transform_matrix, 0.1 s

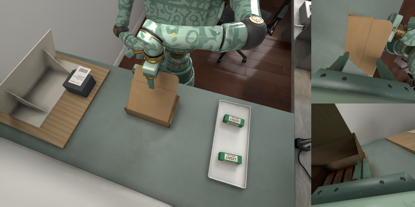R 473 -94 102, 99 -6 -15, -7 -100 -7, 2. L 478 20 261, 0 0 -100, -100 -2 0, 80. Base. Camera 832 174 820, -39 -18 -90, -35 94 -4
right matrix: 0.146 -0.068 0.987 0.473 -0.075 -0.996 -0.057 -0.094 0.986 -0.066 -0.150 0.102; gripper: 0.002
left matrix: 0.019 -1.000 0.005 0.478 -1.000 -0.019 0.001 0.020 -0.001 -0.005 -1.000 0.261; gripper: 0.080
base: 0.000 0.000 0.000

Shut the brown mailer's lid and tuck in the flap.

right matrix: 0.148 -0.071 0.986 0.473 -0.076 -0.995 -0.060 -0.094 0.986 -0.066 -0.153 0.101; gripper: 0.004
left matrix: 0.000 -1.000 0.003 0.477 -1.000 0.000 0.002 0.028 -0.002 -0.003 -1.000 0.231
